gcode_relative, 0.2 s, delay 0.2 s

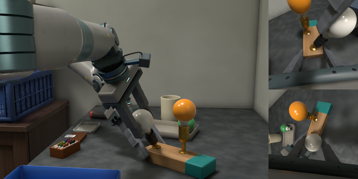R 688 186 115, 37 42 -83, -39 -74 -55, 58. L 720 236 25, 55 -48 -68, -66 -75 0, 72. Camera 669 -603 345, 0 98 -17, 100 0 -1

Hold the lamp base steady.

T1 G91 G1 X0.2 Y0.3 Z0.2 A6.9 B11.2 C-18.2 S48.6
T2 G91 G1 X0.0 Y0.0 Z0.0 A0.0 B0.0 C0.0 S58.4
